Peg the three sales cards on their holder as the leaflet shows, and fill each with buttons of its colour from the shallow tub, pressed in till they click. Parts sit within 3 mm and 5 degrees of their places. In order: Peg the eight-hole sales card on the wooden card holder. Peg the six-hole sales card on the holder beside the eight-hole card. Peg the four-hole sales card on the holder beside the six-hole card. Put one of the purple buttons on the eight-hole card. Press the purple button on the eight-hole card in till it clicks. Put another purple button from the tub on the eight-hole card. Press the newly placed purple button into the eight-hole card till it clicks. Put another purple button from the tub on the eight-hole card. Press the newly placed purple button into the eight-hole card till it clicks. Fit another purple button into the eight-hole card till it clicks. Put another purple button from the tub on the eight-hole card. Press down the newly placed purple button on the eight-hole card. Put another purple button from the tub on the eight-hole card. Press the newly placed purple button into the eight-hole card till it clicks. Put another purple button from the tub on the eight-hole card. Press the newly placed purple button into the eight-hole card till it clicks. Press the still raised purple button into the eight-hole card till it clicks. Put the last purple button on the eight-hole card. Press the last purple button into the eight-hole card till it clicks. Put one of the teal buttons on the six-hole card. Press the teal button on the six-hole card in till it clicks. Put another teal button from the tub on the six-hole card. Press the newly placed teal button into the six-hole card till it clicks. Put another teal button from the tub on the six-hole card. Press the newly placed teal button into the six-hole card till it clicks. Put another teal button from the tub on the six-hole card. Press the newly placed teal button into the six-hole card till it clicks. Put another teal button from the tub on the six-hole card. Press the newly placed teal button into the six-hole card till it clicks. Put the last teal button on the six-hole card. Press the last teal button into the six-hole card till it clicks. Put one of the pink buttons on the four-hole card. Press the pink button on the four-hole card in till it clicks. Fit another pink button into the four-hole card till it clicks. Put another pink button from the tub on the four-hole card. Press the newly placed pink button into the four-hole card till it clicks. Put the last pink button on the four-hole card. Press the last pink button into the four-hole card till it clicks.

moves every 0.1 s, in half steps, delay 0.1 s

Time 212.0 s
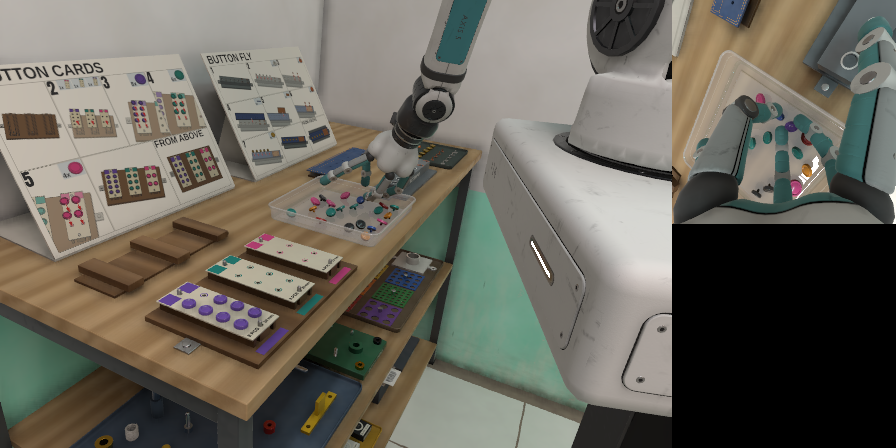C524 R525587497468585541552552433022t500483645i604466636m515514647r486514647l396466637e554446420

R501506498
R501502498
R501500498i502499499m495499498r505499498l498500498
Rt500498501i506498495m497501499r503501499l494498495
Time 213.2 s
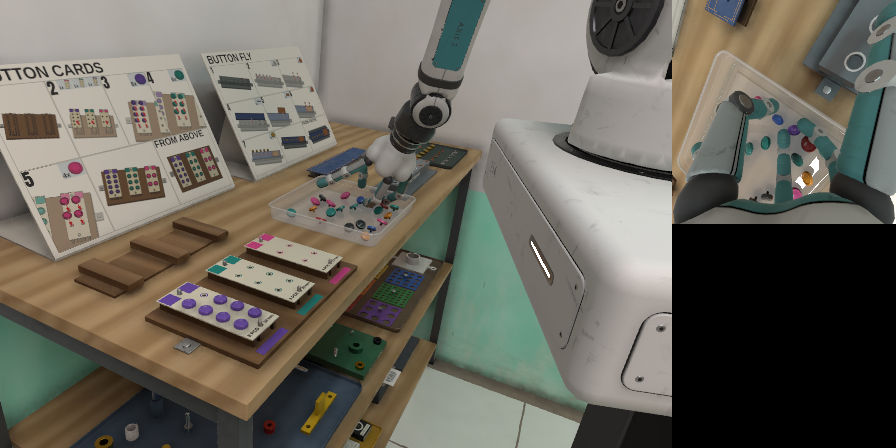C524 R525588499468585542552553433036t500476646i613464629m515522646r485522646l389464631e553447421

R497494501t500495500m502505499r498505499l497499497
R497492501t500495500m504506500r497506500l498499498
Rr497506500
Rm503501501r498501501l497499497
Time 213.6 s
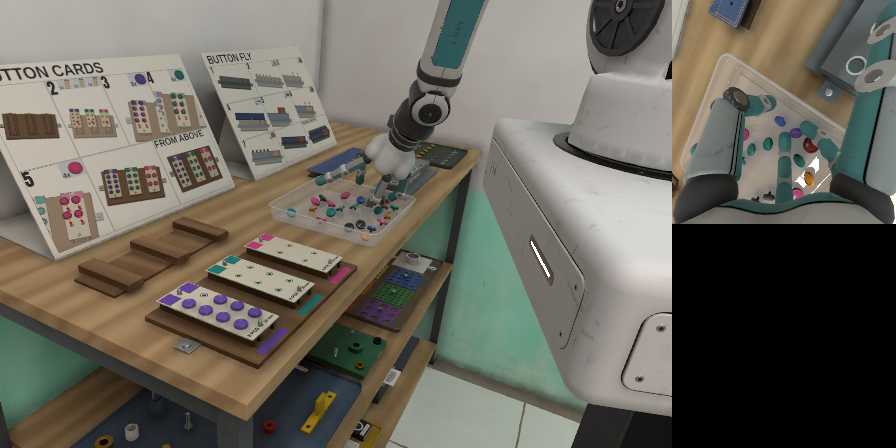C524 R524587499468585542552553433045t500471646i613464629m517527645r483526646l389464631e553447421

Rm501498501r499498501
hold
hold
R501492498
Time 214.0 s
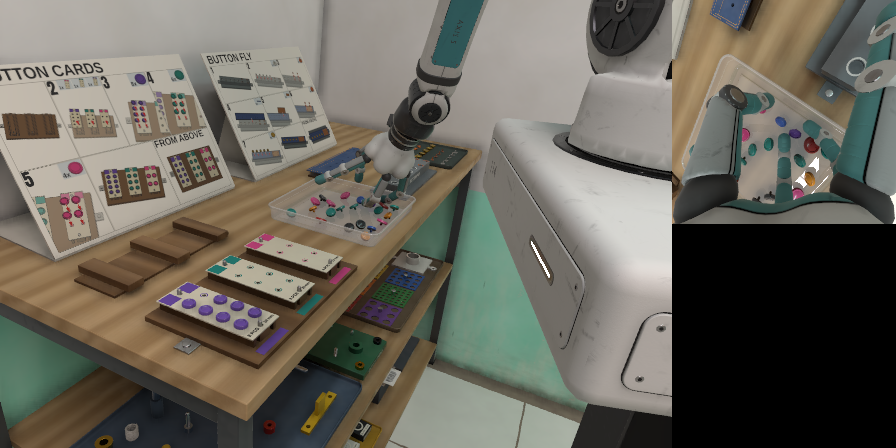C524 R524587499468585542552553433050t500468646i613464629m520528647r481527647l389464631e553447421

R501486498m500499500
R503476497
R504472493
R504478493
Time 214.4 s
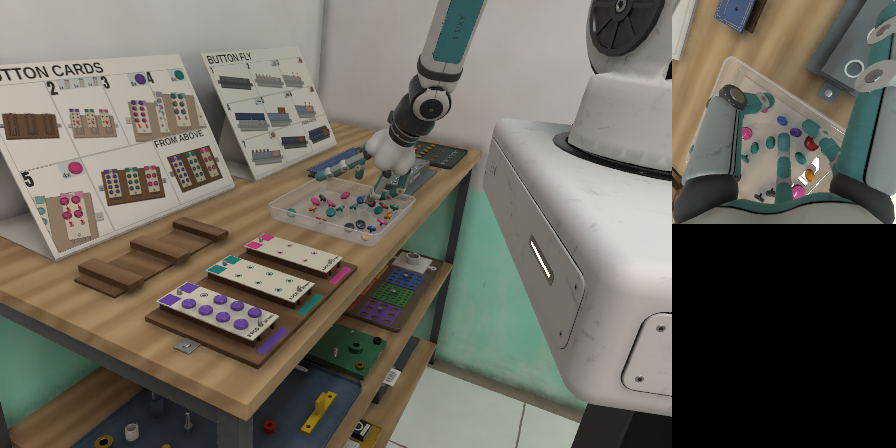C524 R524585499468585542552553433049t500468646i613464629m519527647r481526647l389464631e553445419

hold
hold
hold
R494500498498496493500r501499500l499499498
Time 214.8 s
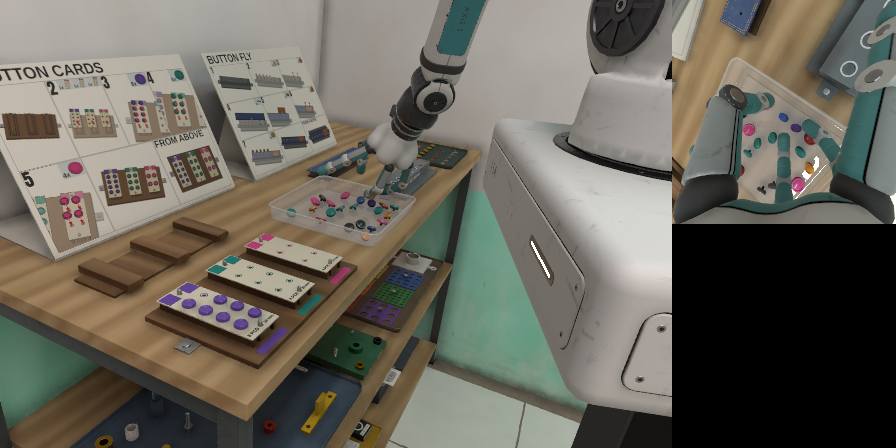C524 R525582499468585542552553433049t500468646i613464629m519526647r481526647l389464631e554443418

R490502499497490484500t500506498i498500502m496495498r504495498l500500499
R489502503498488480500t500501500i500499500m499499500r501499500l498499498
R491502501497490482500t500504499i499500501m497497499r503496499l498499498
R491502501498492485500t500510496i497501502m494492496r506492496l499500499
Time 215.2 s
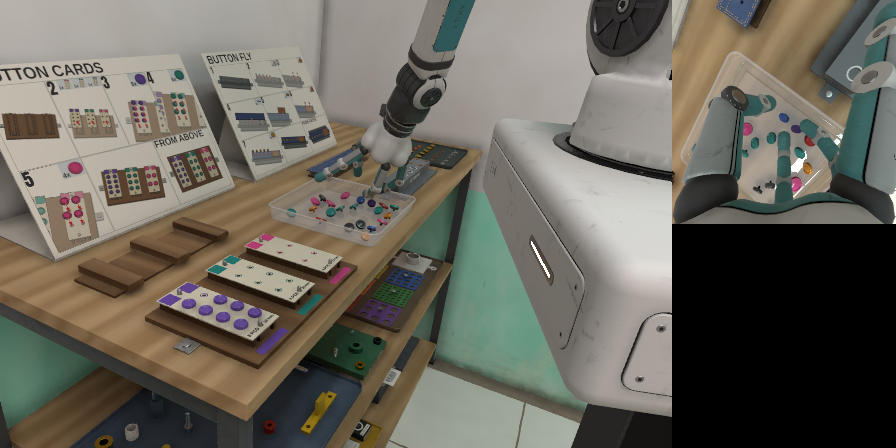C524 R523583499474589538562545436043t500471646i612463629m518524646r483524646l390464632e551443418

R492502500498490485500t500500501i500501500m500499500r500499500l498499498
R491502501498490485500t500497502i501500499m501502501r498502501l496499497
R493502502497492484500l496499496
R494502500497492484500
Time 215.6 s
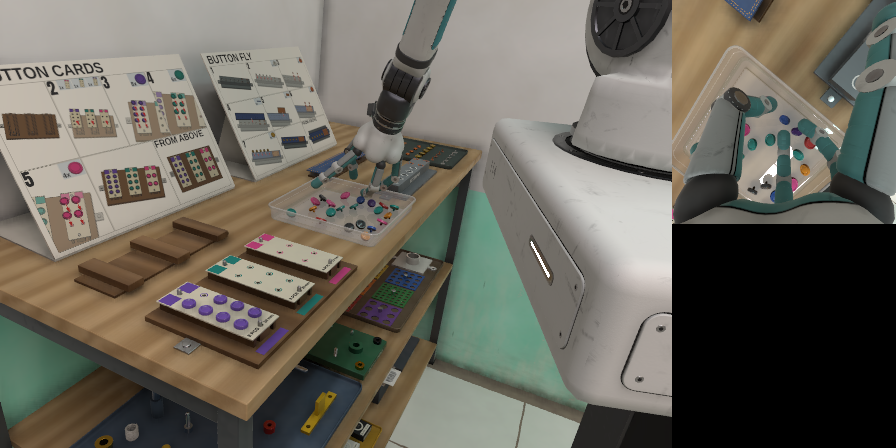C524 R521584500482592535571537440040t500472646i612464630m516522646r484522646l389464631e548444418

R491502501497490482500m501501501
R494504500498492485500
R498512499r500501500
R503518499501498498500
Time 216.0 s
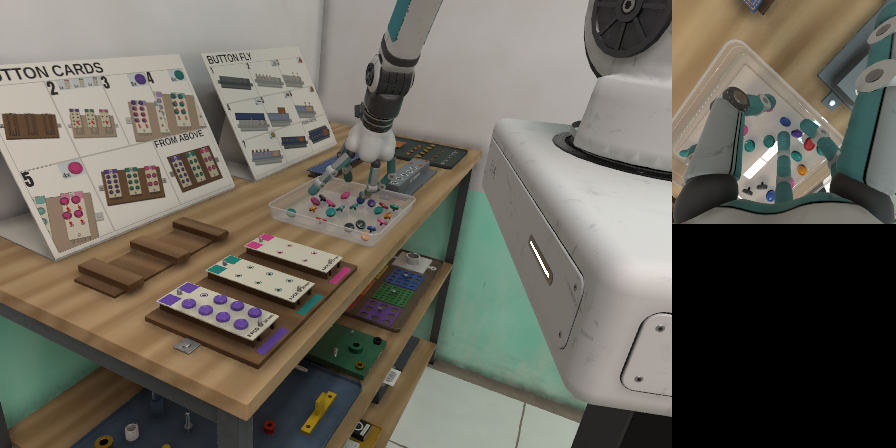C524 R520585500490594533578528443043t500470647i613463629m518524647r483524646l387463629e544446418

R503516499
R503510499
R508504496
R514500496
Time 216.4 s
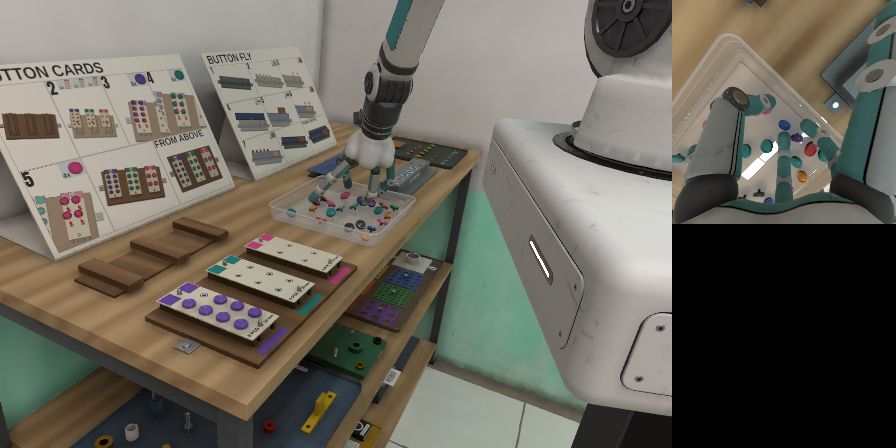C524 R520589500490594533578528444044t500470647i613463629m518524647r483524646l387463629e544449420

R516498495
R512496495
R501494498
R496488499
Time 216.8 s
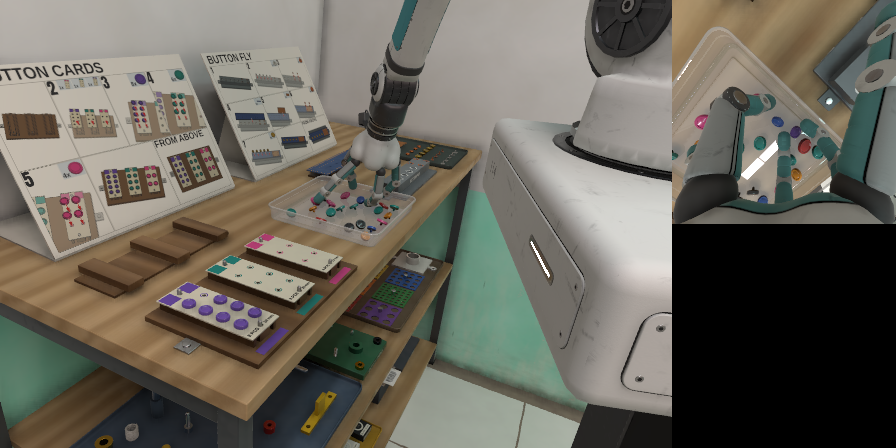C524 R522588500490594533578528444044t500470647i613463629m518524647r483524646l387463629e545448420

R496472499
R499464497
R501476498
R501492498
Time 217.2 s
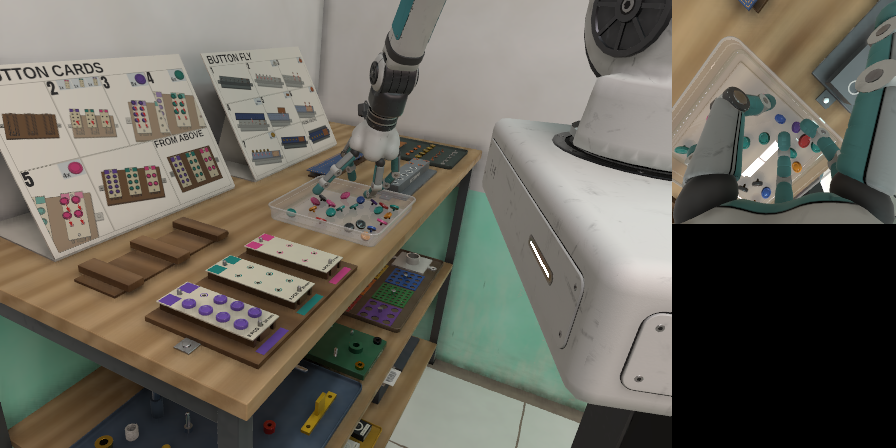C524 R522583500490594533578528444044t500470647i613463629m518524647r483524646l387463629e545445418

hold
hold
R502498494496500505500t500497500m501502500r498502500
R503500490492498512500t500494500m503505500r496505500
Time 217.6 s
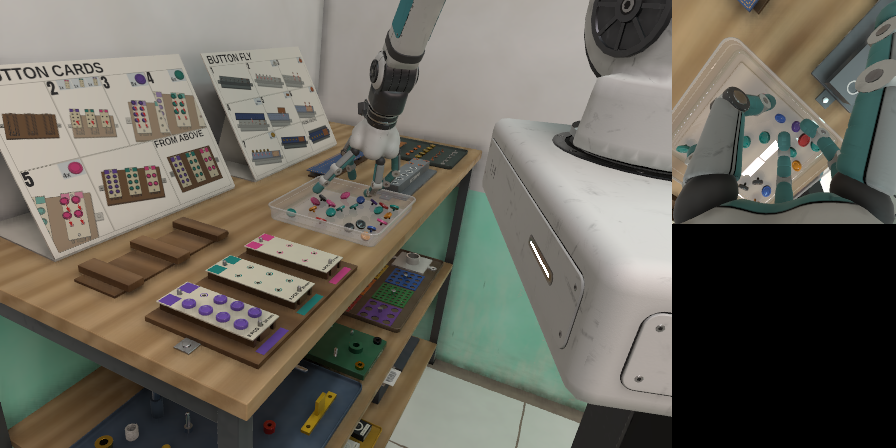C524 R522583500489594532578528444044t500470647i613463629m518525647r482525646l387463629e546445418

R505500491489496515500t500491500m505507500r495507500
R505500491488496517500t500489500m507509500r494509501
R503500490488496517500t500491500m506508500r495508501
R503502490491498516500r496505500
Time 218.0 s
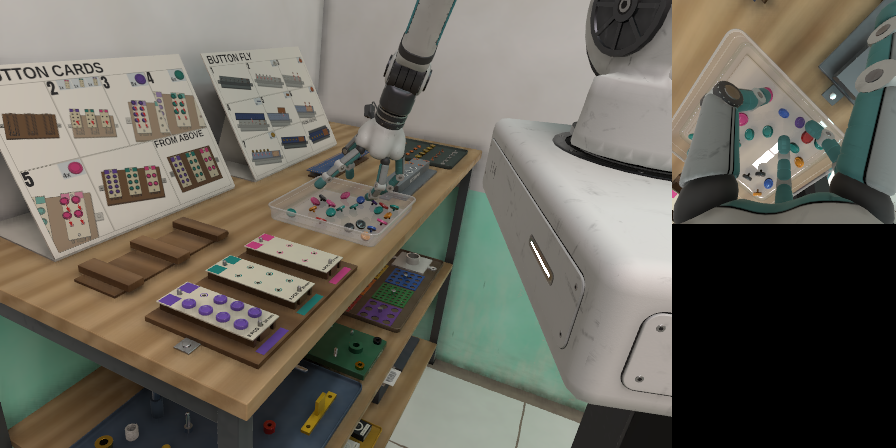C524 R522584498479595524576532443063t500460647i613463629m523532647r477532647l387463629e549445419

R502510494495498509500
R501516496
R499518497
R499512497
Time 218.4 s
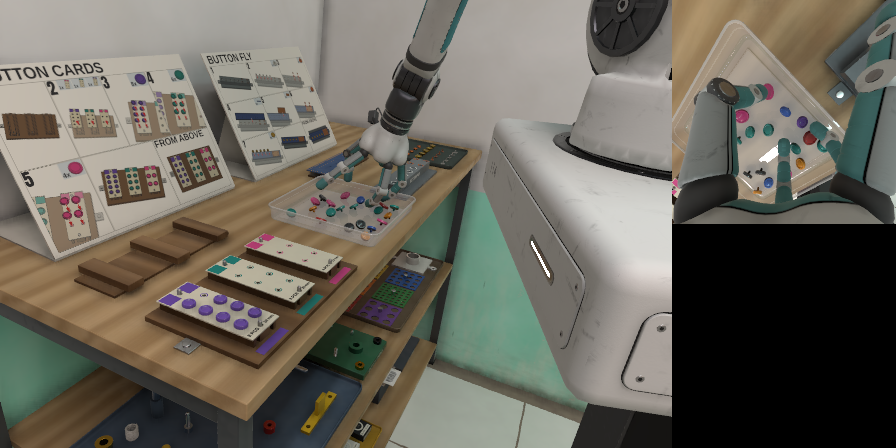C524 R522586497473594521575534443072t500456647i613463629m526536647r474535647l387463629e551448421

R495506496
R490502497
R487500496
R489498496
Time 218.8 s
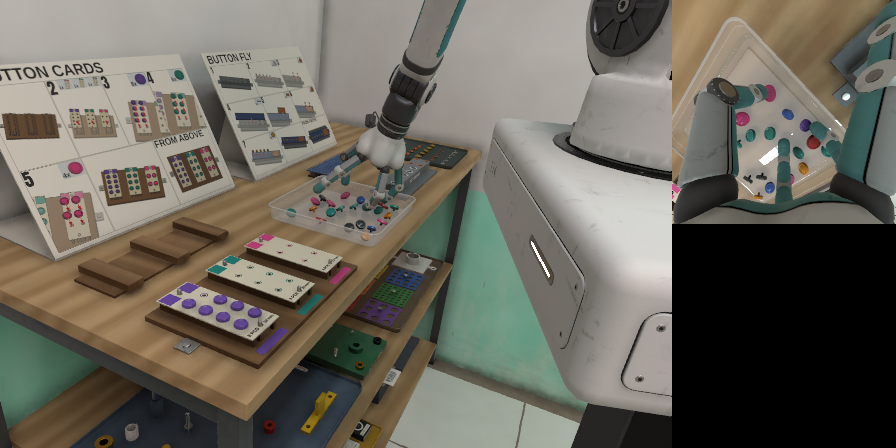C524 R521588497473594521575534443072t500456647i613463629m526536647r474535647l387463629e550449421

R497494497
R504490499499500502500
R507476498
R503464497
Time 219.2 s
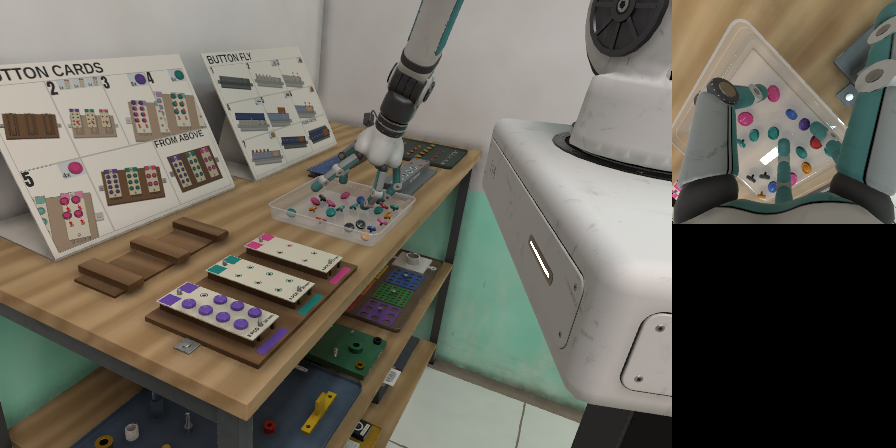C524 R520587497473594521575534443072t500456647i613463629m526536647r474535647l387463629e550449421

R501470498
hold
hold
hold
